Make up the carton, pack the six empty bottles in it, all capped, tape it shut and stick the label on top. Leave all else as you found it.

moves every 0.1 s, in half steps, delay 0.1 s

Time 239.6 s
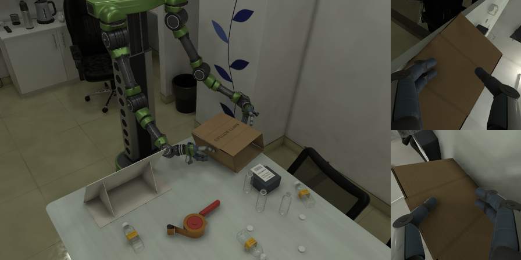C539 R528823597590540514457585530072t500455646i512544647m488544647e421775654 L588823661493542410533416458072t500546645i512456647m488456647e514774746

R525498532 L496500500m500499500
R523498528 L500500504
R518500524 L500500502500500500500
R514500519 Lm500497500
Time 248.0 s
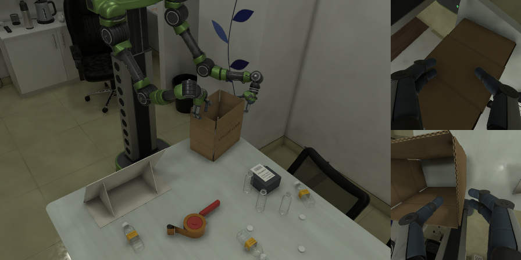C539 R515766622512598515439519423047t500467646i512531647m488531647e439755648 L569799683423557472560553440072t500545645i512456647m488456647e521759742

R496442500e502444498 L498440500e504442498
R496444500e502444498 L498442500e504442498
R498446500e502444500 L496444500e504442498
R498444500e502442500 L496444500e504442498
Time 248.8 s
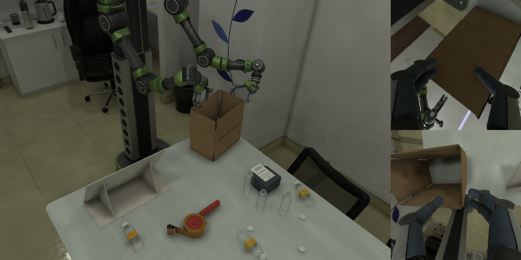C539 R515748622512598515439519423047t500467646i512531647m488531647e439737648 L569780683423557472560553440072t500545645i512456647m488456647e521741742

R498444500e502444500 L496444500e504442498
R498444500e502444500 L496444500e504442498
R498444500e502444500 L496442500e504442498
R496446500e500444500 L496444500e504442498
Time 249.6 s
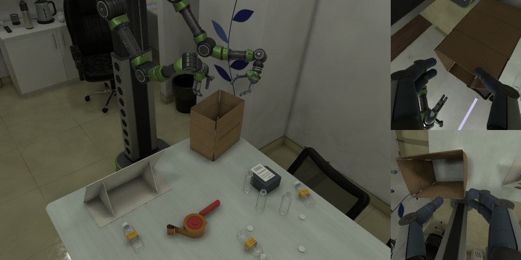C539 R515730622512598515439519423047t500467646i512531647m488531647e438719648 L569763683423557472560553440072t500545645i512456647m488456647e521724742

hold
R498496500
L498496500
hold
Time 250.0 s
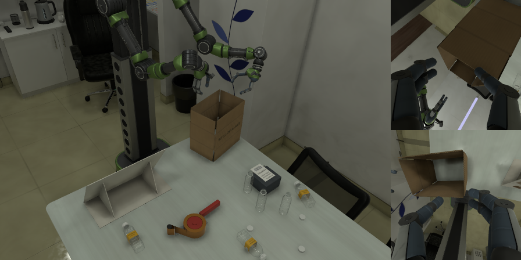C539 R515729622512598515439519423047t500467646i512531647m488531647e438718648 L569762683423557472560553440072t500545645i512456647m488456647e521722742

hold
hold
Lt500503500i500497500m500497500
Lt500515500i500485500m500485500
Lt500536494i500465495m500465495
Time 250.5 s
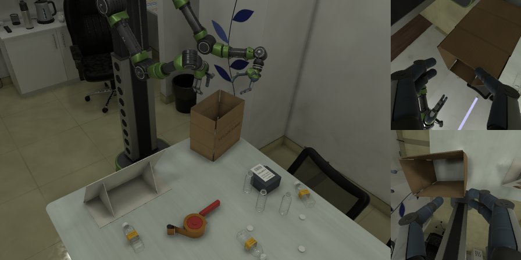C539 R515729622512598515439519423047t500467646i512531647m488531647e438718648 L569762683423557472560553440080t500549646i512452647m488452647e521722742

Lt500546487i500451485m500457490
Lt500539484i500462486m500458483
Lt500524487i500475486m500473485
Lt500513491i500488492m500486490
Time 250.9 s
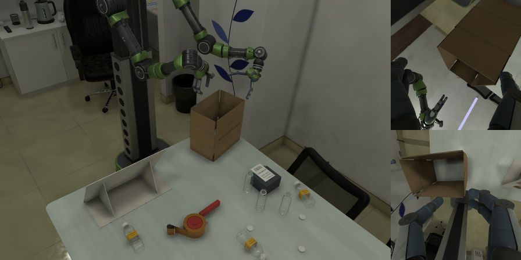C539 R516729622512598515439519423047t500467646i512531647m488531647e438718648 L569762683423557472560553440126t500599630i512402632m488401631e521722742

Lt500506495
hold
R498508500500502498500 L501490506495510490500t500492505i500509505m500509505
R502526500500504498500 L508474519481534470500t500487509i500513508m500513508
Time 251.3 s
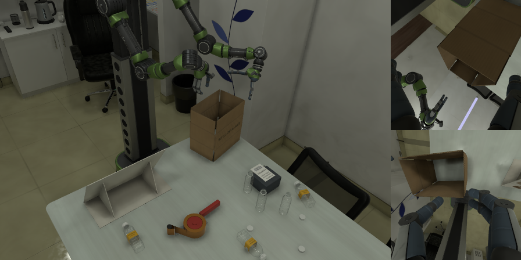C539 R516730622513598515439519423047t500467646i512531647m488531647e438718648 L570762683423558473560551438126t500599630i512403632m488404632e521722742

R504544500500506498500 L508462525467556451500t500487509i500512507m500513508
R504556500 L498462520460574437500t500489508i500511507m500512508
R500560502 L483474508458580436500t500487508i500512508m500512508
R500560502500500500500 L469486491458584436500t500488508i500512508m500511507
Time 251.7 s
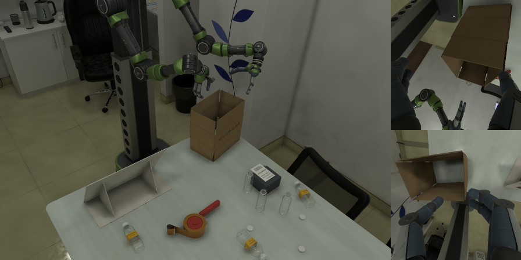C539 R517737621513598514437520425047t500467646i512531647m488531647e436720650 L570757687435575485545521413126t500585639i512415640m488417641e519724743

R498560500 L462496479460588439500t500489507i500512507m500511506
R498560500498498502500 L459502472462590441500t500490503i500512504m500511503
R496562502 L459504466465590443500t500487502i500512502m500511502
R498560502498498502500 L460504464465590443500t500487500i500512500m500513500
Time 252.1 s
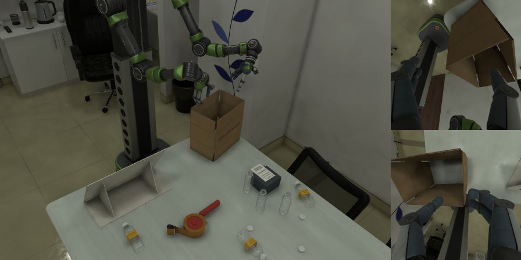C539 R517749622512598514438519424047t500467646i512531647m488531647e434722652 L564758682462592494493490401119t500568646i512432647m488432647e512727742

R498560502498498502500 L460504464465592445500t500488500i500512500m500512500
R496560502 L462506463465592443500t500489500i500512500m500512500
R496550504 L469506469471578452500t500489500i500512500m500512500
R496532502498500500500 L480504480481552468500t500489500i500512500m500512500
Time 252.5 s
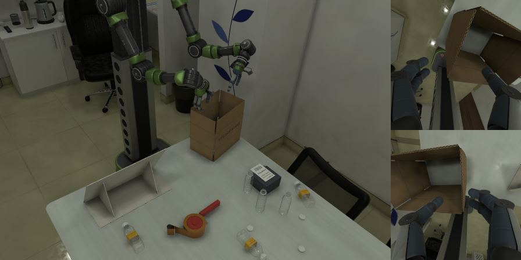C539 R517758622511598514438518423047t500467646i512531647m488531647e433723654 L559759677486598489444483419090t500554646i512447647m488448646e506729742

R498514502 Lt500489500i500512500m500512500
Lt500489500i500512500m500512500
L498498500t500489500i500512500m500512500
Lt500489500i500512500m500512500
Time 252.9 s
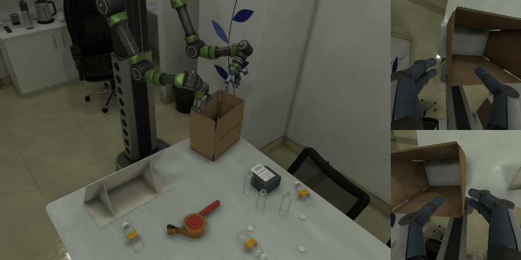C539 R517759622511599513438517423047t500467646i512531647m488531647e433724654 L559759676490599487438483423066t500543646i512459647m488460646e505730742

L498498500t500498500i500501500m500501500
R496500500 L498500500t500495499i500504500m500504500
R496520502 L496520498t500495500i500504500m500503500
R496546504500502500500 L494546497498502500500t500496500i500504500
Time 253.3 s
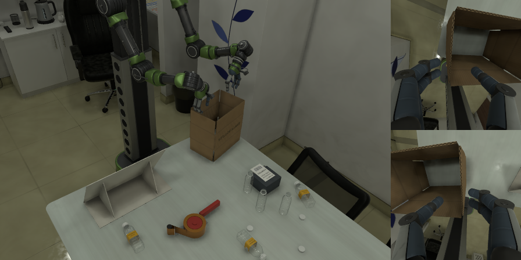C539 R517760622511599513438517423047t500467646i512531647m488531647e433724654 L559760676489599487438483423053t500536645i512465647m488466647e505730742

R496568504 L494568497i500501500m500501500
R498576504 L494576497t500497500i500502500m500502500
R501562508 L491562495500500500500t500499500i500501500m500501500
R505542514 L487542489
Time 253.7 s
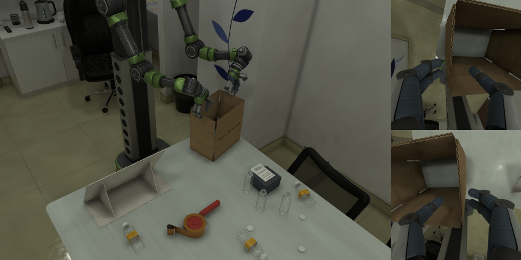C539 R517771623511599513437517424047t500467646i512531647m488531647e432725655 L558771675489598487437482424048t500533646i512468647m488468647e503731742

R516520525500500498500 L478520478
R525510536502500498500 L469510465498500500500
R534508545506500495500 L460508456494500505500
R537512549509500491500 L457512452491500509500
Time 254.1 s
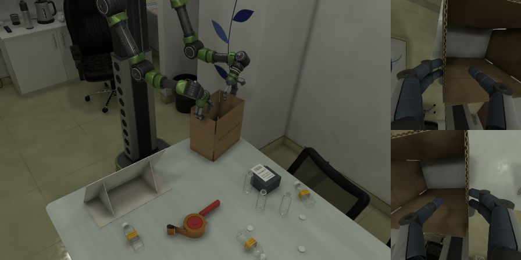C539 R520774627512598514438518424048t500467646i512532647m488532647e433725657 L554774670488598486437482424048t500533646i512467647m488467647e501731742

R537524549513500489500 L457524452487500511500i500501500
R534538547515500487500 L462536455483500514500
R528550538517500486500i500498500m500498500 L468550463483500514500i500503500m500503500
R521558528517500486500i500498500m500497500 L475558472483500514500
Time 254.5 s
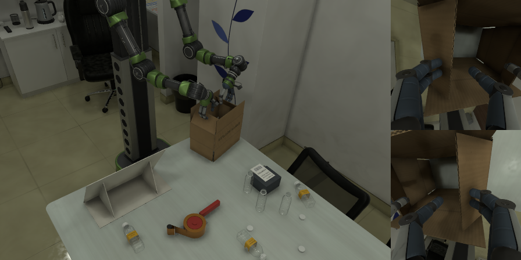C539 R527779635519596522439529426048t500467646i512532646m488532647e434724658 L548780662481596478439471426048t500533646i512467647m488467647e500731741

R512560519515500489500i500498500 L482560482485500511500i500503500m500503500
R505558512513500489500 L489558491487500509500
R501546506m500499500 L494544497491500507500
Li500502500
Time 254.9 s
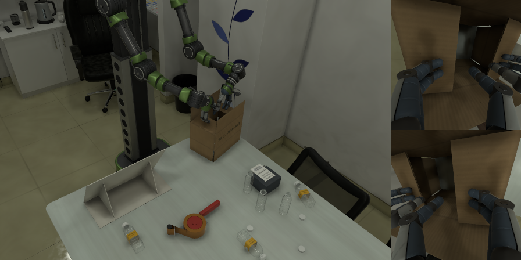C539 R529787637523593527441536428047t500467646i512531646m488531646e435723657 L546787660477593473441464428047t500533646i512469646m488469646e501731741

R489482495i500501500 L502480500
R481432486502502498500t500503500i500498500m500497500 L508432499t500502500i500498500m500498500
R472400484502512498500t500505500i500496500m500495500 L510416483501498488500t500510500i500488501m500488501
R469390487504524496500t500505500i500496501 L507432463504496474500t500518500i500476500m500476500
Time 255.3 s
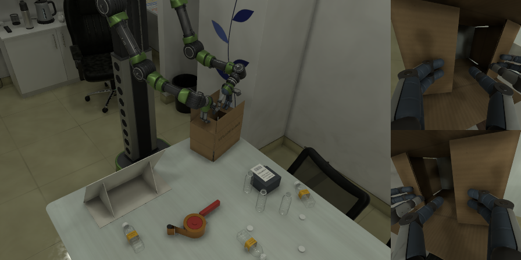C539 R527778635525593528439537430040t500471646i512528646m488527646e432725657 L548780659479594472440465428057t500538646i512464647m488464647e501731740

R467394495506536495500t500505500i500496501m500496501 L501456444506496461500t500524500i500471499m500465498
R468398499505542493500t500505500i500495500m500496500 L498468434508494455500t500526500i500473499m500460495
R468414503505542493500t500505500i500494500m500495500 L498472432508494453500t500527498i500476499m500460490
R467434509505538493500t500505500i500494500m500495500 L500474432508494453500t500527493i500475494m500475492
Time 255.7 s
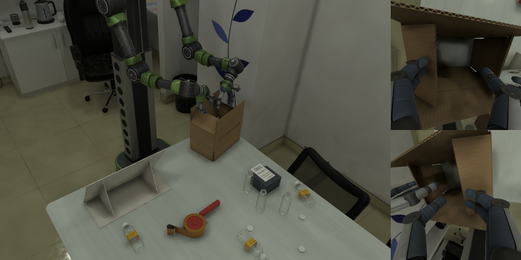C539 R523764634533591524428541444031t500476646i512523647m488523647e423730663 L548775650500597476436481425121t500566646i512433647m488422643e498731737

R465458513505536493500t500505500i500495500m500495500 L500476432508494453500t500527487i500474488m500484490
R465478515506532495500t500505500i500494500m500495500 L502476432508494453500t500528482i500472483m500484488
R465490515506532495500t500505500i500494500m500495500 L499490450505496463500m500487490
R463496517505530493500t500505500i500494500m500495500 L497510472m500491494
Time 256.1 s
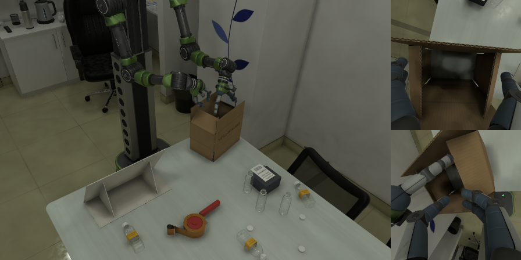C539 R517759636540589519419545462017t500482646i512516647m488517647e414734670 L549772639526595481437502423126t500598630i512400630m488400630e495730733

R461498518505530493500t500505500i500494500m500495500 L497536490
R462500520505530493500t500505500i500494500m500495500 L498554500
R462500522506530495500t500505500i500494500m500495500 L498566502500500500500t500504497
R462500522506530495500t500505500i500494500m500495500 L498570502
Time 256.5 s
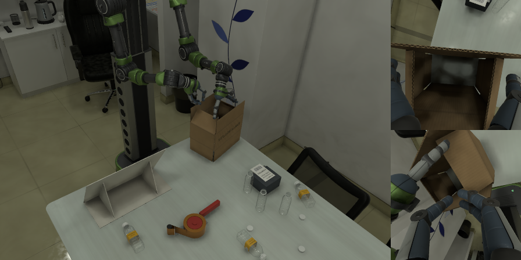C539 R512759639546588515416548475006t500488646i512510647m488512647e404737677 L549779638528594481437503423126t500600629i512399629m488397628e494731733

R462500520505530493500t500505500i500494500m500495500 L498570502
R463500517505530493500t500505500m500495500 L498566502
R471500515504522496500t500502499i500497499m500498499 L498560502
R483500510502514498500t500511494i500490495m500491496 L498552502m500502501
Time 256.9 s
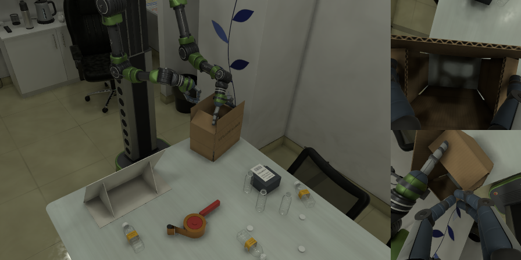C539 R506759642550586510415551490000t500493646i512505647m488507647e395738684 L549789638528594481437503423126t500603627i512399629m488395627e494730732

Rt500521488i500482491m500483492 L498542502m500503502
Rt500526483i500478488m500479489 L500532504m500503502
Rt500518490i500484492m500486493 L500522502
Rt500510494i500491495m500492496 Lt500501500
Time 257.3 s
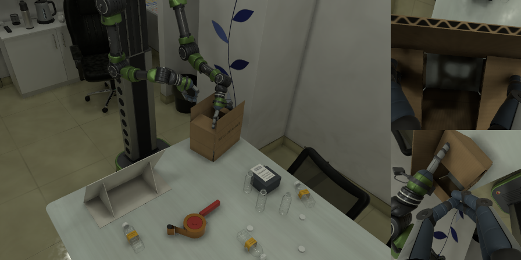C539 R505759642551586509415552493000t500499642i512500645m488502644e393738685 L549794638528594480437502423126t500603627i512399629m488399630e495730732

Rt500503498i500497498m500497499
Rt500497501i500502500m500502501 Lm500499499
Rt500497501i500502500m500503501 Lt500498501
Rt500497501i500502501 Lm500498499
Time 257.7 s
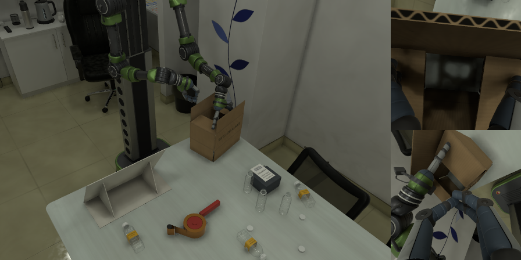C539 R505759642551586509415552493000t500496643i512502645m488504645e393738685 L549795638528594480437503422126t500605625i512399629m488399630e495730732

hold
L498506504t500498501m500498499
R500500502i500501500
R502500502 L501506506502500498500m500502501
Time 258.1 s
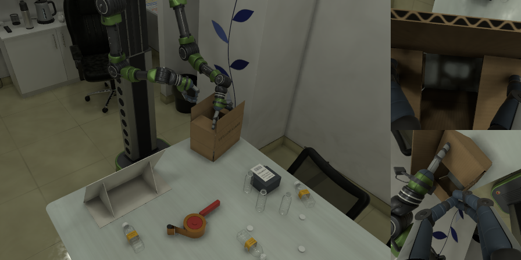C539 R505759642551586509415552493000t500495643i512503646m488505646e393738685 L549794637528594480437502423126t500601628i512399629m488395627e495730732

hold
Lm500503502
Lt500502498
Lm500502501
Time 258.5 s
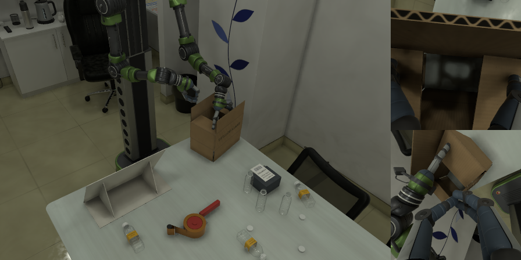C539 R506759642551586509415552493000t500495643i512503646m488505646e393738685 L549794638528594480437503423126t500602628i512399629m488397628e495730732

hold
Rm500499500 Lm500502501
R500510500
R500528498500498500500 Lt500502498
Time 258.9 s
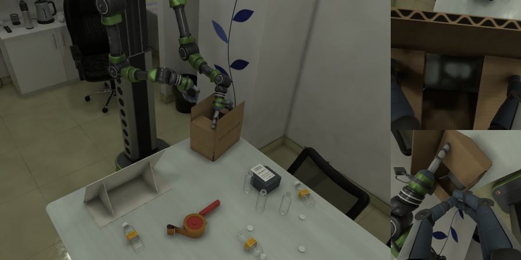C539 R506760642551586509415552493000t500495643i512503646m488504646e393738685 L549794638528594480437503422126t500603627i512399629m488398629e495730732

R498542498
R498544500
R500536500 Lm500500499
R500528500
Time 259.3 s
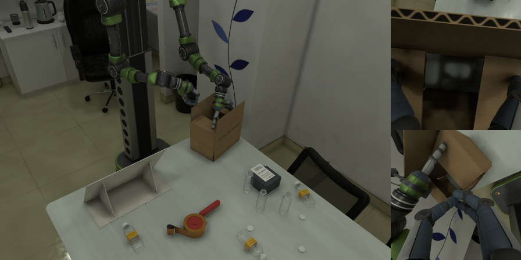C539 R506766642551586510415551492000t500495643i512503646m488504646e393738686 L549795638529594481437503422126t500603626i512399629m488399629e495730732

R504520498 Lm500499499
R506516495
R513514491
R521516484 L498506502t500500499m500499499
